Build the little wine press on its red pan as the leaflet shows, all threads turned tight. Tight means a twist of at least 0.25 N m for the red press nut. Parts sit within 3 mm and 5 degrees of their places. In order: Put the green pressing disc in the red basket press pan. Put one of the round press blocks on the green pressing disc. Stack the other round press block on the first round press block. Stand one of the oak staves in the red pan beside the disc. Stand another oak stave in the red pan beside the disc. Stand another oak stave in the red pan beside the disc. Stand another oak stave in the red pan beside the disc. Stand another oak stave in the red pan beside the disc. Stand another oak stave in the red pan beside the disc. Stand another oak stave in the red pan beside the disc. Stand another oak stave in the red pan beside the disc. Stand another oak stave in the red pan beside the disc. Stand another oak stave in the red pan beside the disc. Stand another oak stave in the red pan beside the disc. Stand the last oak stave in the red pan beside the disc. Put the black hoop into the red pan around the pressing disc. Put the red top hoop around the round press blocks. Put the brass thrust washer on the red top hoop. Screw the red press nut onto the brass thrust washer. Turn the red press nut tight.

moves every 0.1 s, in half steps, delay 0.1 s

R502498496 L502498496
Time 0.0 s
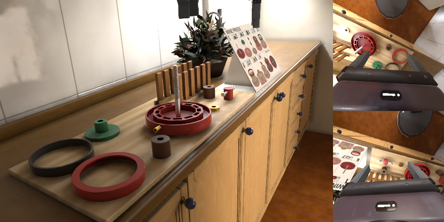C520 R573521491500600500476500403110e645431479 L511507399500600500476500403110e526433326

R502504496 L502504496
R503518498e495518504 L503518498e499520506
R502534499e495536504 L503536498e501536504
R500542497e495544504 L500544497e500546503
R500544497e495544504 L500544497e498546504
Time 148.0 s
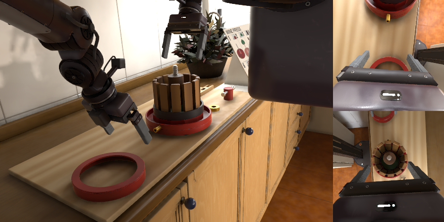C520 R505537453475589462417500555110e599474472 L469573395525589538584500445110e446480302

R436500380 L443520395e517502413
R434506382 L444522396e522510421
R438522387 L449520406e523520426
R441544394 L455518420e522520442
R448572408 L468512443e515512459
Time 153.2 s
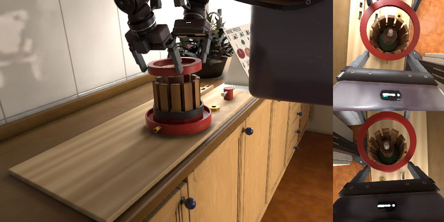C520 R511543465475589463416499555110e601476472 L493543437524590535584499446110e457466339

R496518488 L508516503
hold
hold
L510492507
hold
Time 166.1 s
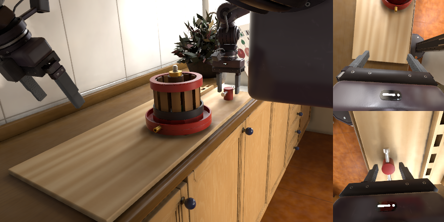C520 R553583503500600500418500557060e613487469 L444540375525589537583500445110e454469278

hold
R502498497
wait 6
R501494496
hold
hold
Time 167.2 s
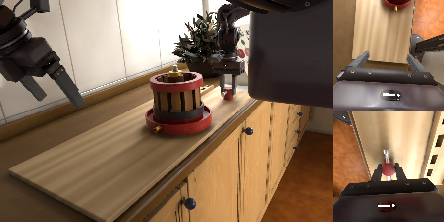C520 R553584503500600500418500557036e613487469 L444540375525589537583500445110e454469278

hold
R499468494
R493442488
R472428470
R453424447
R439424436
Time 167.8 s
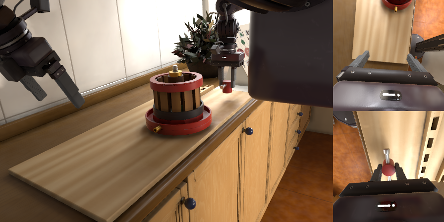C520 R550574500500600500418500557036e614486468 L444540375525589537583500445110e454469278

R437428432e461460512
R439430433e453442509
R441430434e451434506
R442430432e446436502
R440430431e441438499
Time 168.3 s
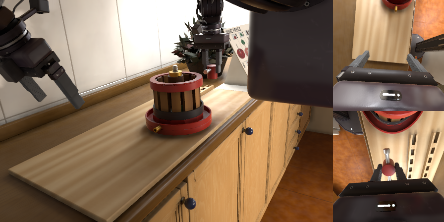C520 R533555483500600501418500557036e605475470 L444541375525589537583500445110e454469278

R439430433e438440495
R439432433e435434486
R436436431e431426478
R435444428e429426470
R437462429502500501500e428444471
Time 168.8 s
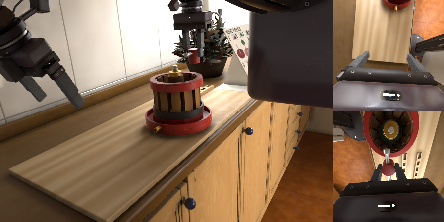C520 R516537465500600500418500557036e589457468 L444540375525589537583500445110e454469278

R442484435e431468478
R458502455e446486488
R476512475e464498496
R492510490e481504499
Re491502499
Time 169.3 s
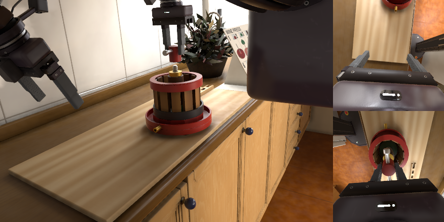C520 R502534450500600501418500557036e574449463 L443541375525589538584500445110e454469278

hold
hold
hold
hold
R503498499
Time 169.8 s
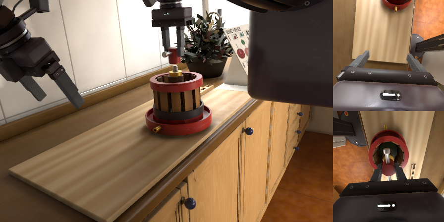C520 R502534450500600501418499557036e574449463 L444540375525589538584500445110e454469278

R504500501
hold
hold
hold
R501502498
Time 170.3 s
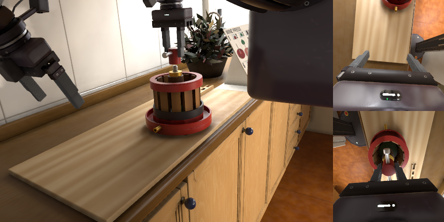C520 R502535451500600501418499557036e574449463 L444540375525589538583500445110e454469278

R501508498
R501508498
R503506499500506500500
R503502499500538500500
R501500498500574500500
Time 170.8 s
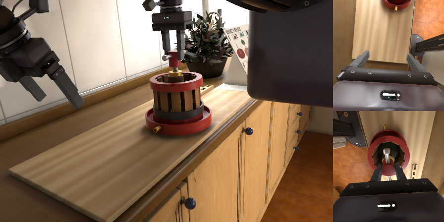C520 R502537450500600501421500561036e574450463 L444540375525589538584500445110e454469278

R501500498500596500500
R501500498500606500500e494500498
R503500499500610500500e494492494
R503498499500608500500
R503494499500604500500e495496497
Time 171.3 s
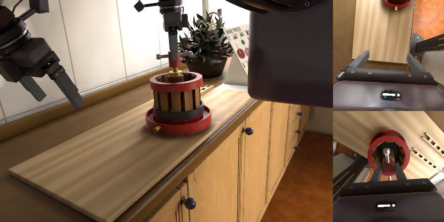C520 R502537450501600500504500600036e573451464 L444540375525589538583500445110e454469278

R502490501500596500500e496486492
R503488499502560501500e494490494
hold
hold
hold
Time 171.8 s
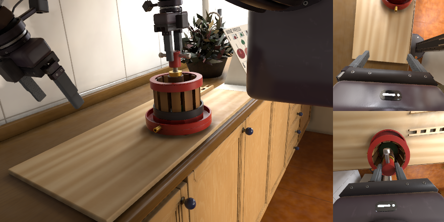C520 R502537450501600499557500582036e573450464 L443540375525589537583500445110e454469278

R503490499502500501540
R503490499502500501540
R503490499502500501540
R503490499502500501540
R504496498501500498540
R503502499499500497540
R502502501500500500535
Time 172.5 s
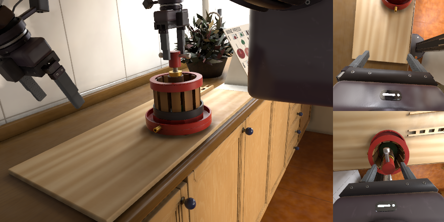C520 R502535450501600500557499582076e573450463 L444540375525589538583500445110e454469278

hold
hold
hold
hold
hold
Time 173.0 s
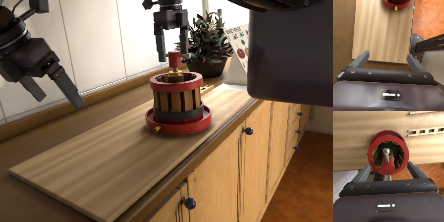C520 R502536451501600500557499582110e573450463 L444540375525589538583500445110e454469278

R501502510
R498506528
R496506550499500502500
R494502570
R507500577
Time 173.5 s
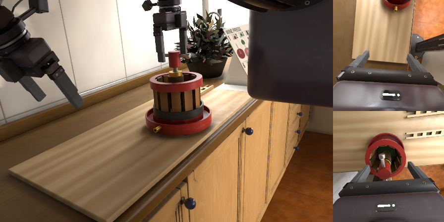C520 R501537457500600500557500582110e574451464 L443540375525589538584500445110e454469278

R530500570
R555500551e543506507
R576498527
R578498492
R567500461
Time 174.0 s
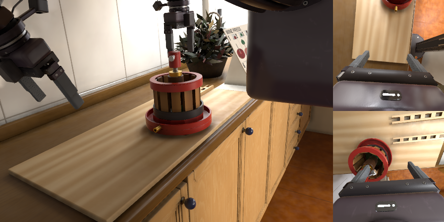C520 R511537472500600500557500582110e584454466 L443541375525589538583500445110e454469278

R544500441
R515500426
R482500426e466480494
R454500438e436468488
R435500464
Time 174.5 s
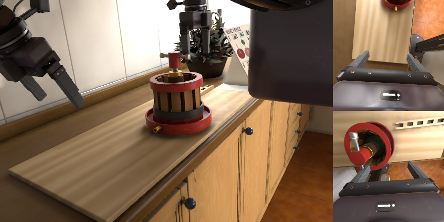C520 R518537458500600500557500582110e591455467 L444540375525589537583500445110e454469278

R424500495
R433500528
R453500556
R484500571
R516500573
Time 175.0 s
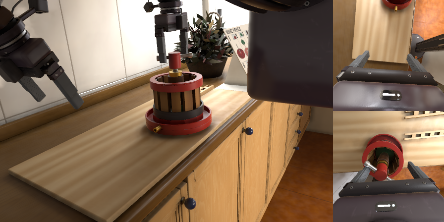C520 R501538459501600500557500582110e574451464 L443541375525589538583500445110e454469278

R547500560e536506507
R568500538e558508507
R578500506e567514508
R575500473e563516506
R556500448
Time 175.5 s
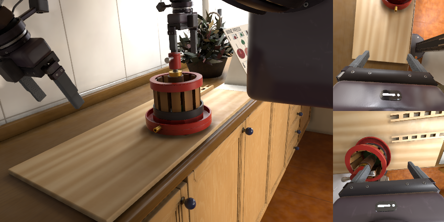C520 R515538471500600500557501582110e590455466 L444540375525589538583500445110e454469278

R526500428
R494500426
R464500431
R442500454
R427500483e419474485
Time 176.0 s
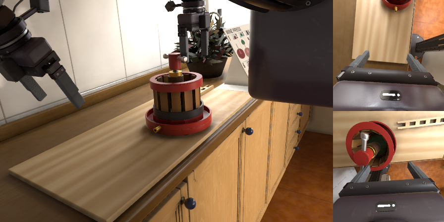C520 R517539456500600500557500582110e588454466 L444540375525589537583500445110e454469278

R430500516
R443500546
R471500565
R503500574
R537500568
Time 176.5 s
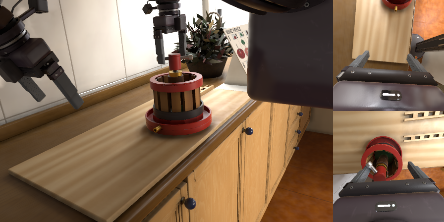C520 R501539462501600500557500582110e573451464 L443541375525589538583500445110e454469278

R563500549e551508510
R576500519e562508508
R577500486
R563500456
R539500435
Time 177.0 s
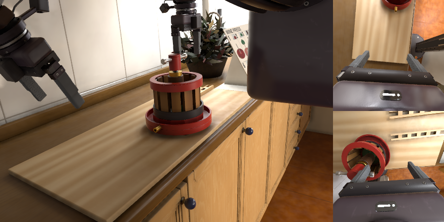C520 R516539471500600500557500582110e589454466 L444540375525589538583500445110e454469278

R508500426
R477500427
R450500445e433470489
R431500471
R427500502
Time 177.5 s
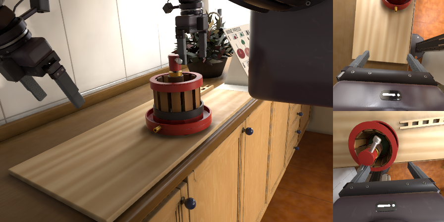C520 R515540454500600500557500582110e586452465 L444540375525589537583500445110e454469278

R435500533
R456500541
R484500523
hold
hold
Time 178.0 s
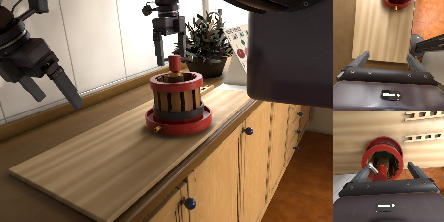C520 R500540460500600499557500582110e573450463 L443541375525589537583500445110e454469278

R504498498
R501498498
R501498506500496500500
R499500540500480500500
R502500576500464500500
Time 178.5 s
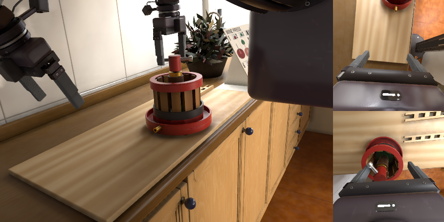C520 R500540460500600500556500583110e573450463 L443540375525589538584500445110e454469278

R523500573500456500500
R547500553502456501500e536512512
R559500513502454501500
R555500474500454500500
R532500442500454500500
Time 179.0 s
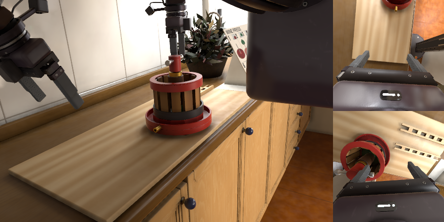C520 R509541473500600500515500599110e583452465 L444540375525589537583500445110e454469278

R499500422500454500500
R461500421501454498500
R435500428499450497460
R453500440498432499460
R489500455499418502460e479498496
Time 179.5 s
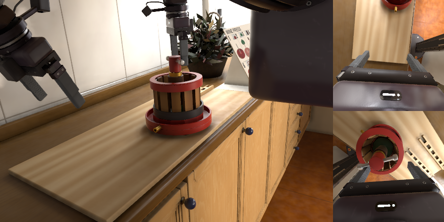C520 R502541455501600500468500595110e573448462 L443540375525589537583500445110e454469278

R508498477499444502500e498504503
R510498492499482502460
hold
hold
hold
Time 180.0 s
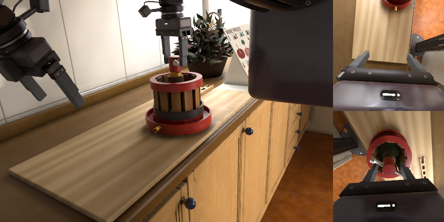C520 R502541450500600500439500579061e573449463 L444540375525589538583500445110e454469278

hold
R503498499
hold
hold
hold
